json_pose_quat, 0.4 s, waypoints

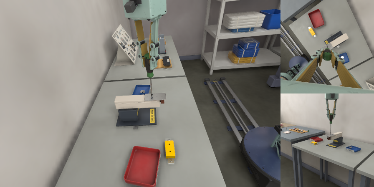R 907 141 313, 0 0 -100, 77 -64 0, 30. Camera 882 706 570, 11 -80 -58, -99 -6 -11
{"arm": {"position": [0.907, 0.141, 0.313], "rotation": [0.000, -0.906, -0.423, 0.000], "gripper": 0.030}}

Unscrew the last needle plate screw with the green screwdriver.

{"arm": {"position": [0.906, 0.142, 0.313], "rotation": [0.000, -0.994, -0.108, 0.000], "gripper": 0.022}}
